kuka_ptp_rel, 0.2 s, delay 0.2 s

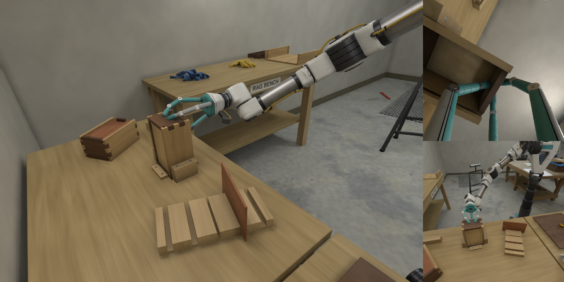R joints 27 51 -43 43 14 48 47, 722 -568 978, 94 33 0, 1 -1 100, 18, tips 0 -12 200, 16 7 200, -16 8 199. Torso joints 455. Base. Camera 787 119 1266, -24 -84 -49, -95 31 -6

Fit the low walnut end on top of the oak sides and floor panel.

PTP_REL {A1 0.05, A2 -0.03, A3 -0.04, A4 -0.09, A5 -0.01, A6 0.04, A7 0.02}
GRIP(3.8)
